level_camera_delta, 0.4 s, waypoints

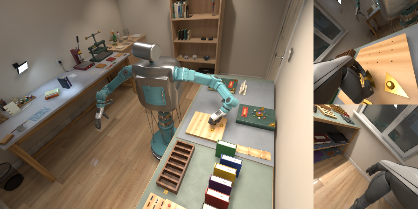R -577 886 921, 0 100 0, -37 0 -93, 96, tips 15 -12 123, 21 106 124, 4 106 125. L 295 970 859, -3 100 -1, 95 3 30, 4, tips 18 -33 106, 18 -59 108, 7 -44 67. Base. Camera 1014, -10 63 77, 99 15 0

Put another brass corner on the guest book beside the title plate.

R500500500 L526464519500460500497t500498499i500503499m500500500 B500500500
